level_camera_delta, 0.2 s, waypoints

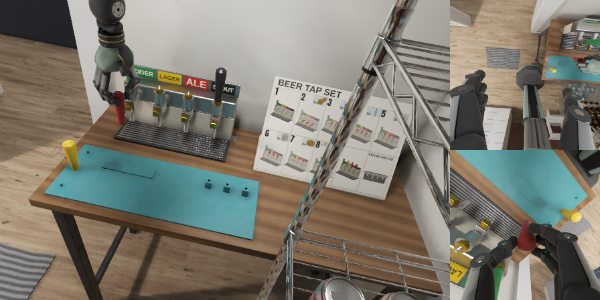R -235 464 712, 0 100 -1, -81 0 -59, 27, tips 0 -21 145, 23 15 146, 0 24 147, -23 16 146. L -573 128 760, 0 100 0, 98 0 -17, 126, tips 0 76 145, 23 -74 147, 0 -74 147, -23 -74 147. Base. Camera 671, 8 66 75, 99 -12 0

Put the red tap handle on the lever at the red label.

R521487504500481500485t500503499i500501500m500491498r500501500 L500500500 B500500500
